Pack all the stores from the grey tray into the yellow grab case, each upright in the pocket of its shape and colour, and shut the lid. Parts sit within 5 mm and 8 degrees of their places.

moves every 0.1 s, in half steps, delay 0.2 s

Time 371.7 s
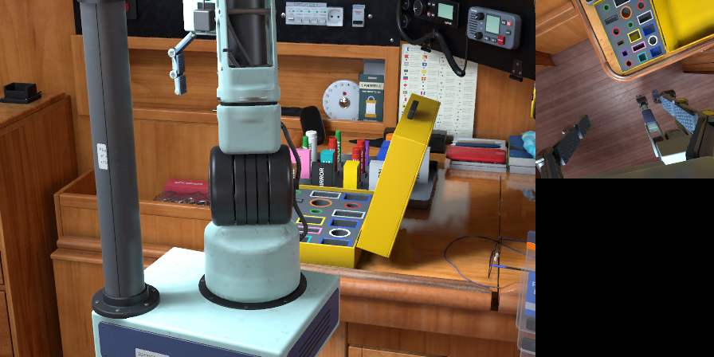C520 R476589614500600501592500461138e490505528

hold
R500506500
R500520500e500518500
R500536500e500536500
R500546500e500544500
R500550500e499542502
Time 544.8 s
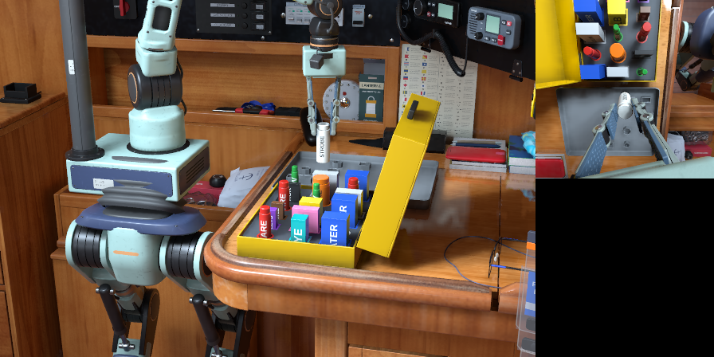C520 R530629700500600500400500499030e451522688

R507480396
R508480394
R508480394500500500500
R508482397
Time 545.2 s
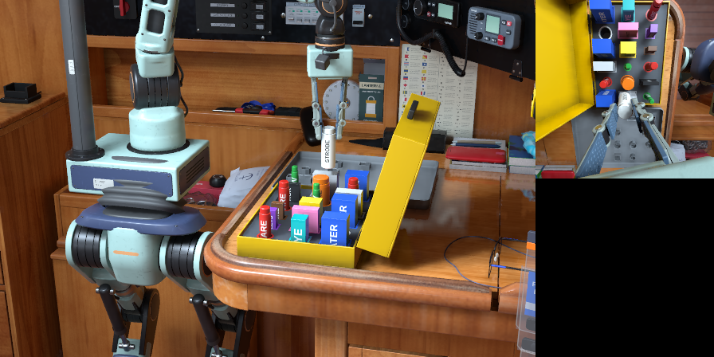C520 R532625677500600500400500499030e449525680

R508482394
R507484396
R506490398
R508514399
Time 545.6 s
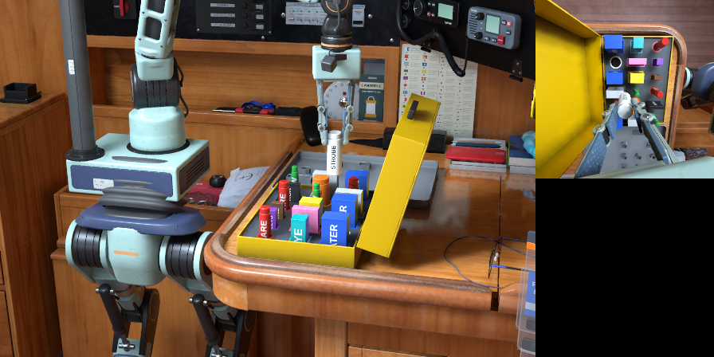C520 R533621654500600501400500499030e449530670

R509538411
R506560438
R503570466
R501560489
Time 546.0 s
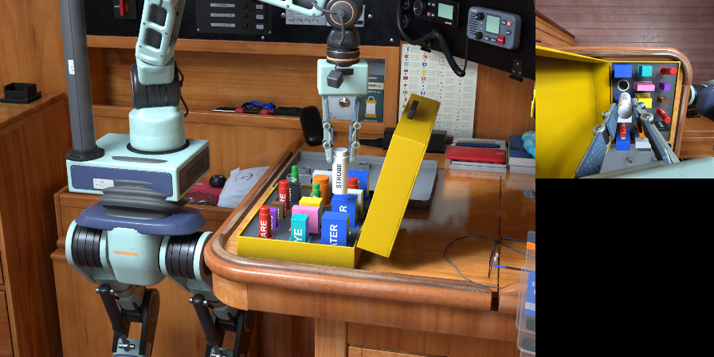C520 R534628635500600501400500499030e452538659

R501548498
R499534502
R499522502
R499508502
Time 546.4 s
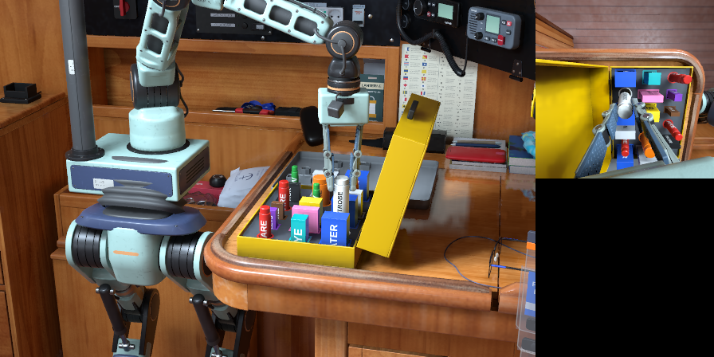C520 R534639634500600500400500499030e454542656

hold
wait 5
R499502497
R498508495
R497516496
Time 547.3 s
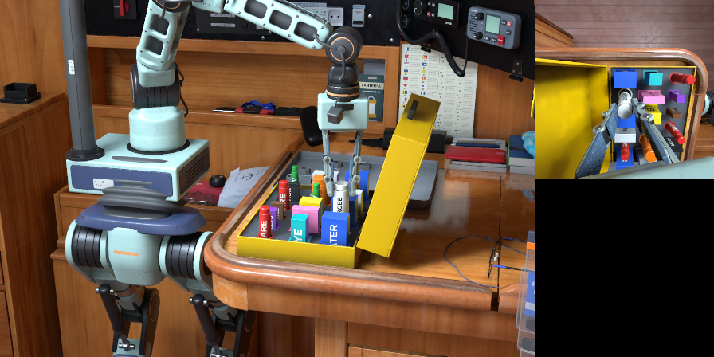C520 R534641634500600500400500499030e454542655

R498524499
R500530500
R500534500
R500534500
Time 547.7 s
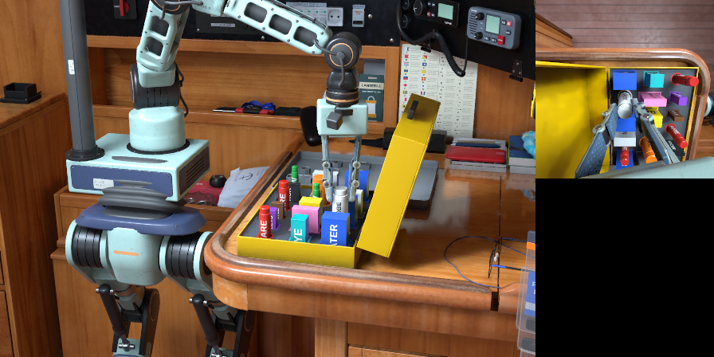C520 R534645633500600500400500499030e455544654

R500532500
R500526500
R500516500
R500508500
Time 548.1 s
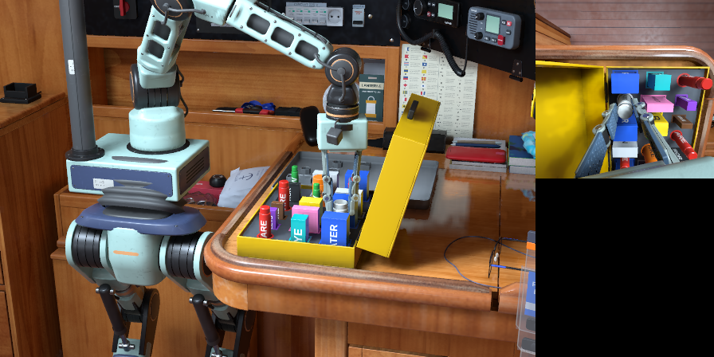C520 R534652633500600500400500499030e456546652

hold
hold
R500502500500500500510
R500502500500500500505
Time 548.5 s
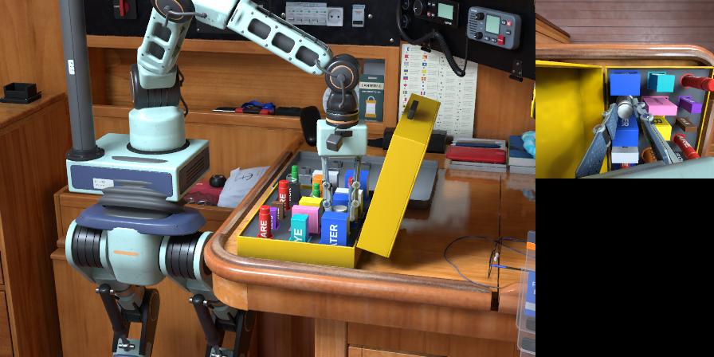C520 R534654633500600500400500499030e456546652

hold
hold
R500486500
R500464500
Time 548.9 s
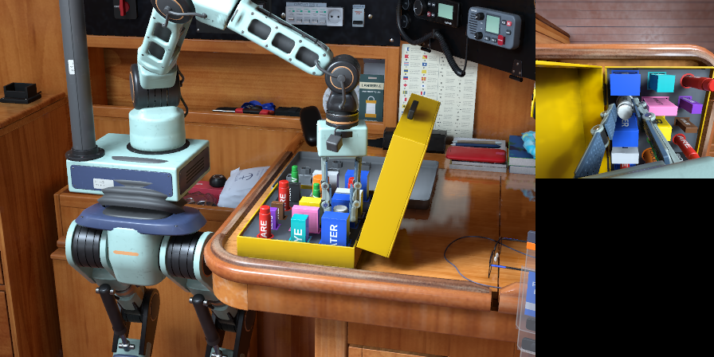C520 R534654633500600500400500499035e456547651

R499442502
R501428503
R501422503500492500540e489474526
R500422504500478500540
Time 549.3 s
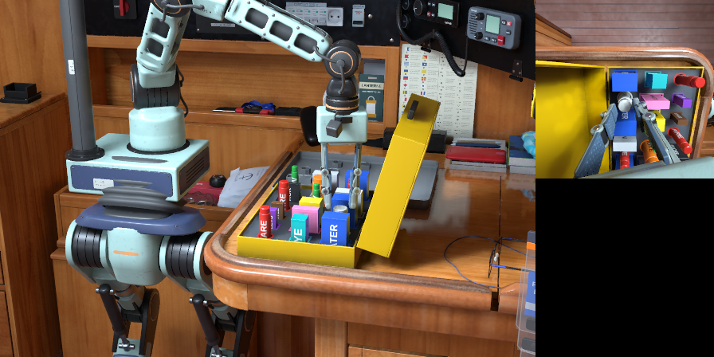C520 R534643633500600500400500499035e454542655

R502422510498468499540
R501424512498464499540
R502424514498462499540
R504424515500464500529
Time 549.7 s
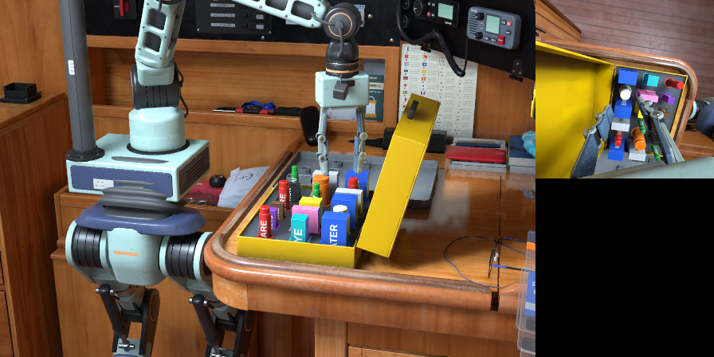C520 R534623636501600499403501475075e450537660

R504422515500464500500
R503424517498464499500
R506424519498464499500
R514426518498464499500
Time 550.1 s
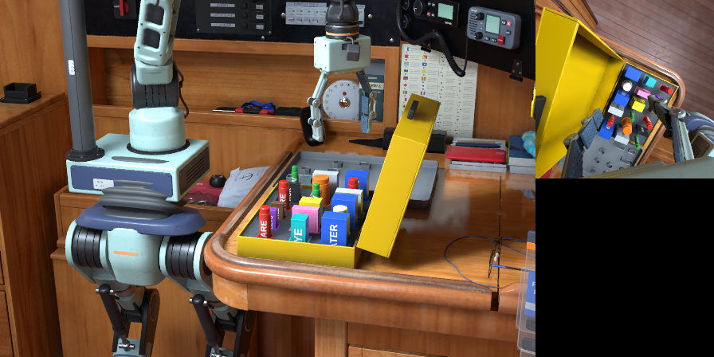C520 R535608639503600498412501452096e448534663

R526430515498464499500
R537434516498464499500
R550446516500464500500
R564460514498462499500
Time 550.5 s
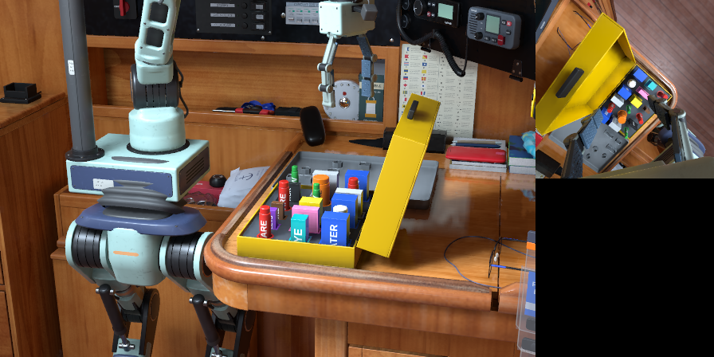C520 R541591643505600498431501427096e452535664

R573476509498464499500
R580490506498464499500
R578506505498464499500
R575520506496464498500
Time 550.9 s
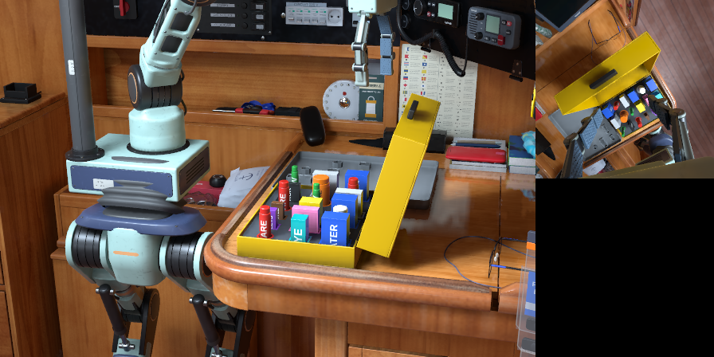C520 R555586644505600498451501413096e469543663

R558530504496468498500
R529540501498478499500
R507538499499488497500
R498528499
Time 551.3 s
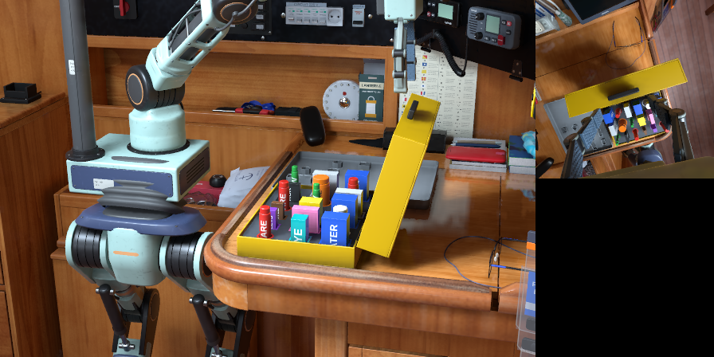C520 R567592645506600499473500404096e481550664

R498514499
R500506500
hold
hold
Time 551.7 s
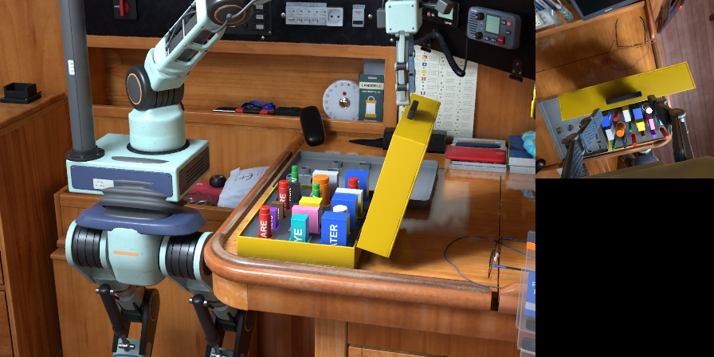C520 R567596645507600498475500403096e479550662

hold
R505510498
R509520495
R508524497
R503518499
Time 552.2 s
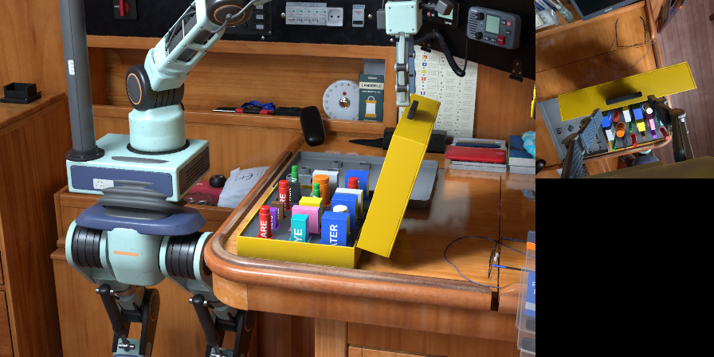C520 R567598645507600498474500403096e479551661

R500510500
hold
R500500500
R500500500500500500477
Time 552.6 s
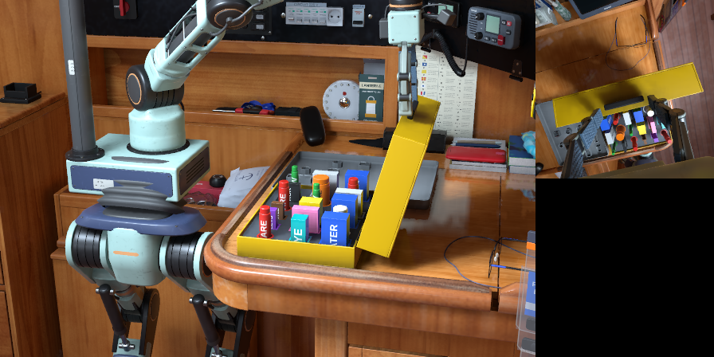C520 R568601645507600498474500403096e479552661

hold
R500500500
hold
hold
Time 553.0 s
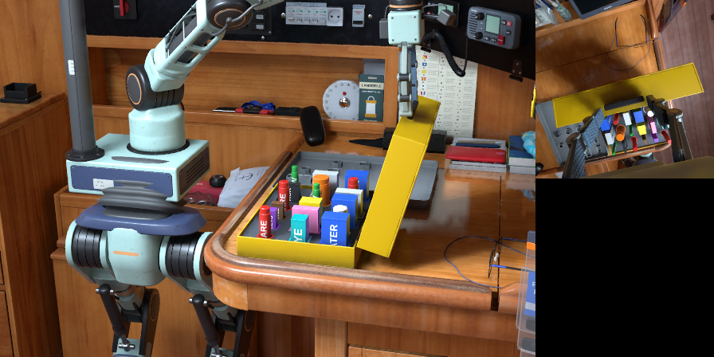C520 R568601644507600498474500403080e479552661

hold
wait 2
R487496505501500503500
R469490509502500505500
R448486515504500511500
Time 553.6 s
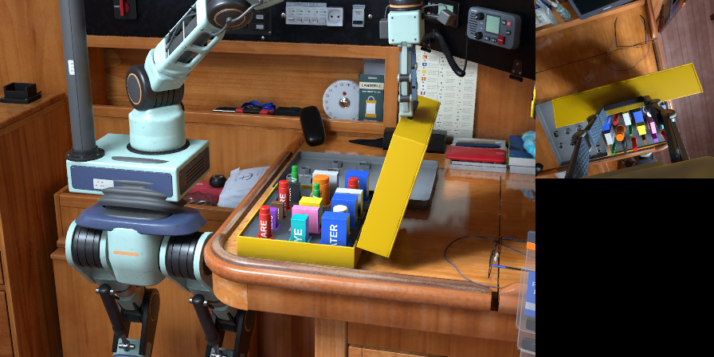C520 R566600645506600498474500403080e478551661

R433484518504500515500
R420488521506498519500
R406492523508498520500
R401500525507500521500e445468499
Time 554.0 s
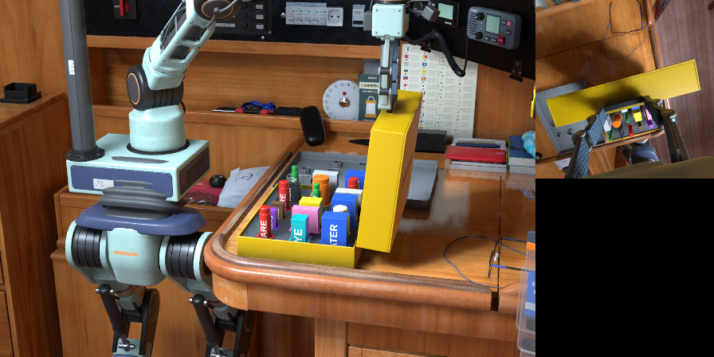C520 R553598648497600499474499403080e471546660

R398510526509500522500e445472502
R401520525509500522500
R406528523508500524500
R410538520508500524500
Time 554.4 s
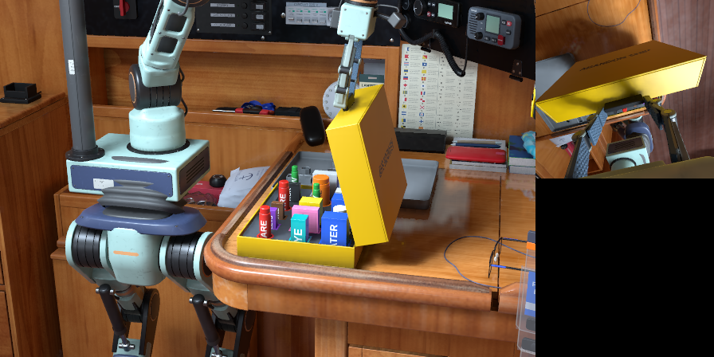C520 R532600654482598504474499403080e457539661

R414548520508500524500
R418556517506500519500
R423564516505500513500
R427574513
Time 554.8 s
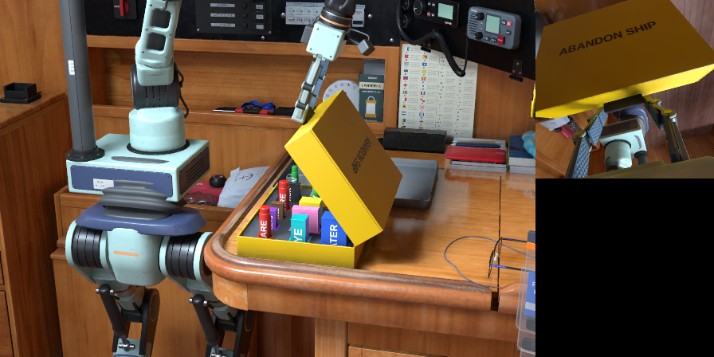C520 R511612660466594509474499403080e449537660

R434578512501500503490
R442586509500500500500
R448590506500500496500
R458586504497500487500
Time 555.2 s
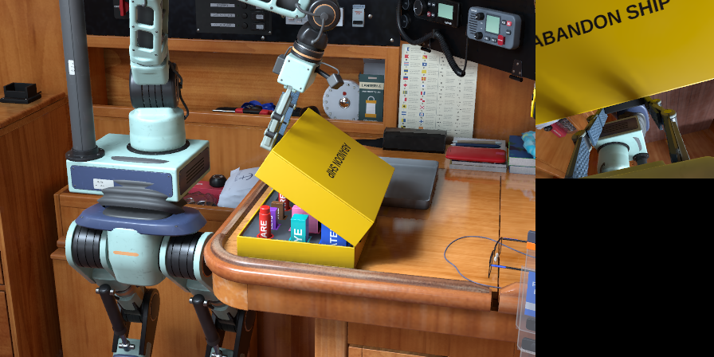C520 R498628664465593509474500403080e439535660

R466580501495500479500
R476566499494500477500
R482556496495500479500
R487548496495500482500
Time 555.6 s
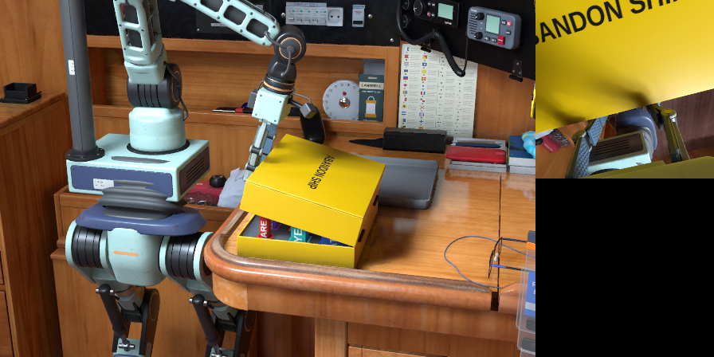C520 R490645666480598506474500403080e428533662

R492538494497500487500
R495530493498500495500
R496522494498500499500e503510486
R497520492e505510485
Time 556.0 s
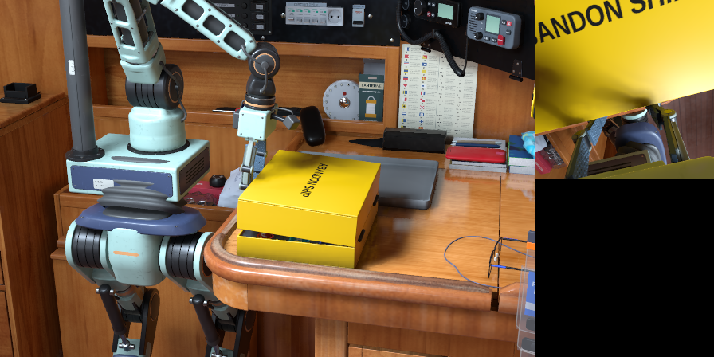C520 R488654666491600503474500403080e424533663

R497520492e511508487
R497522492e512506490
R497520492e512506490
Re508504493
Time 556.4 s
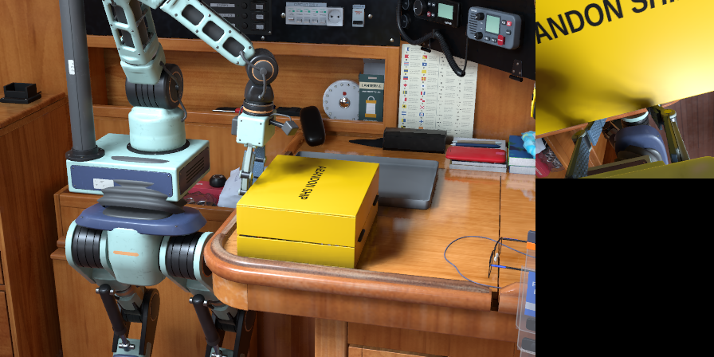C520 R488657667491600503474500403080e424534661

hold
hold
R500506496
R500500500497498501516
hold
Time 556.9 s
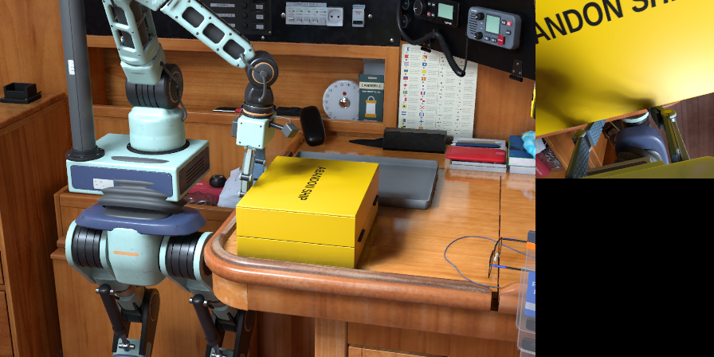C520 R488657667491600503474501403080e424535661

hold
hold
R503496499500500500540
R500480500500500500540
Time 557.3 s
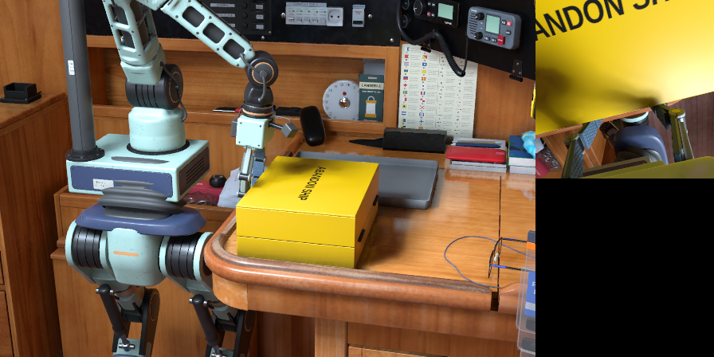C520 R488657667491600502475500403096e425534661

R500460500500500500537
R500440500502502505500
R503428499503500513500
R513420497505500518500
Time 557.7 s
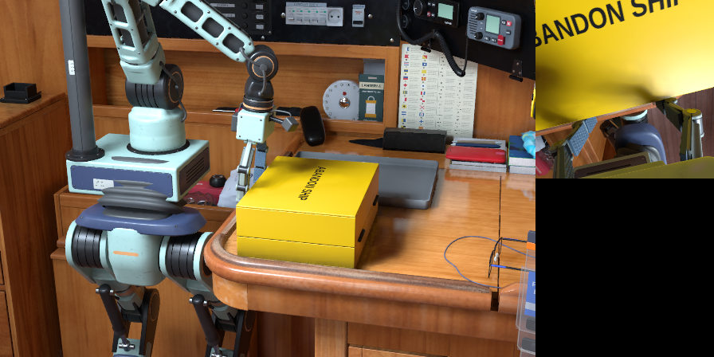C520 R488651667490599502475500403133e421532665

R522422495505500518500
R533432492505500516500
R536448491505500513500
R530466493502500510500
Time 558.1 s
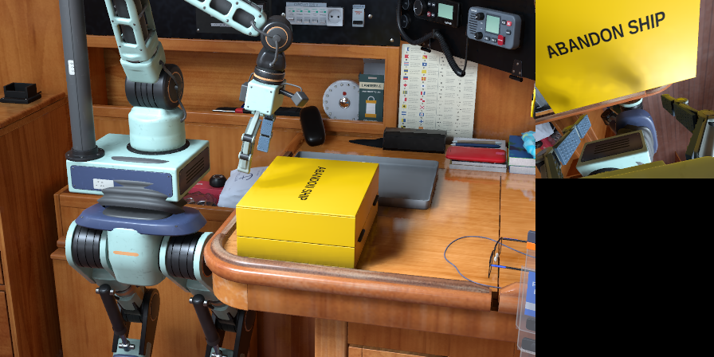C520 R491634666479598505475500403138e427531666

R520482496
R510492498
hold
hold
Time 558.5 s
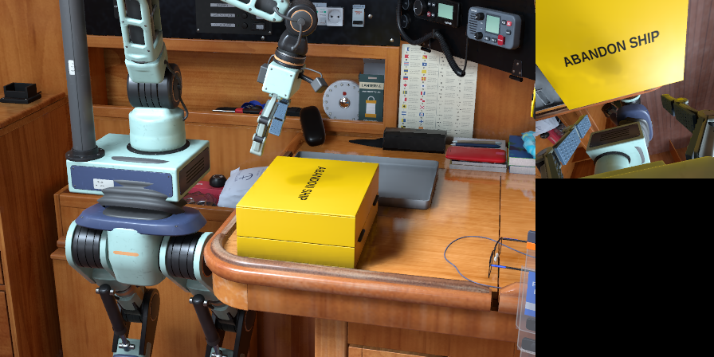C520 R497627664474596507475500403138e433532665

hold
hold
hold
R501500498
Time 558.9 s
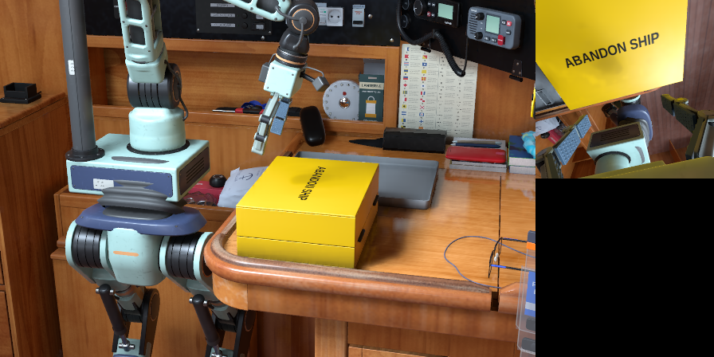C520 R497627664474596507474500403138e433532665

hold
hold
hold
hold
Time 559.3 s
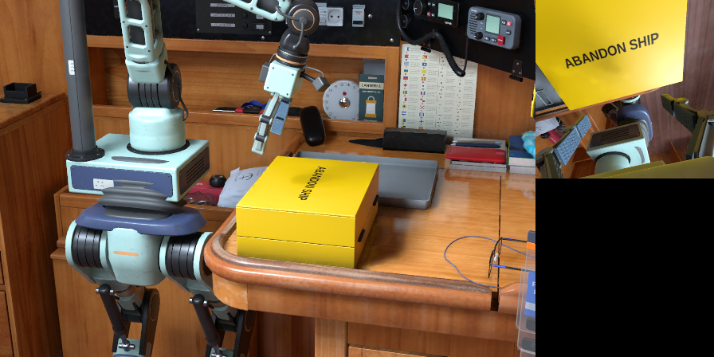C520 R497627664474596507474500403138e433532665

done
